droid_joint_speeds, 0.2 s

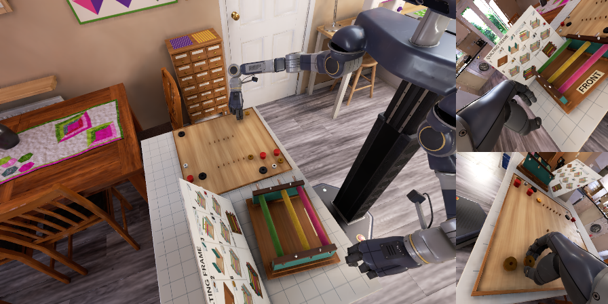R joints 81 65 -81 52 102 -87 -99, 404 -499 881, 0 0 -100, 39 92 0, 18, tips 15 30 124, 24 64 125, 6 63 125, -10 40 60, -21 40 54. L joints 84 46 -48 116 66 -103 -16, 383 360 1052, 0 0 -100, -94 34 0, 32, tips 15 -23 124, 23 -70 125, 6 -70 125, -10 -40 66, -22 -39 60. Torso joints 629. Base. Camera 710 421 1715, -14 -64 -76, -94 33 -10

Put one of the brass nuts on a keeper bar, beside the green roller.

[0.06, 0.07, 0.06, 0.19, 0.01, -0.08, 0.17, 0.97, 0.000, 0.000, 0.000, 0.001, 0.004, 0.005, 0.000, 0.000, 0.000, 0.000, 0.002, -0.008, -0.001, 0.003, -0.006, 0.00, 0.00, 0.00, 0.00, 0.00, 0.00, 0.00, 0.67, 0.000, 0.000, 0.000, 0.000, 0.000, 0.000, 0.000, 0.000, 0.000, 0.000, 0.000, 0.000, 0.000, 0.000, 0.000, 0.000, 0.000, 0.000, 0.00]
